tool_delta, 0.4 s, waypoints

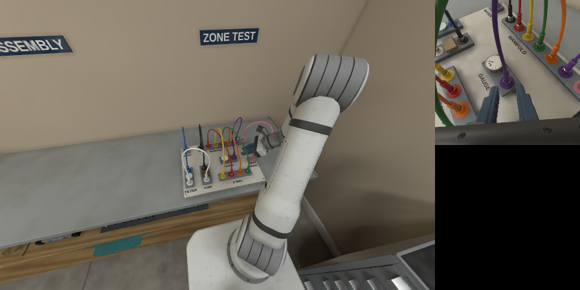R 142 578 515, -71 68 21, 28 -1 96, 24. Base. Head -13 46. Camera 675, 0 72 70, 100 0 0

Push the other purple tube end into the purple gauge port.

R523498349501500499500 B500500500
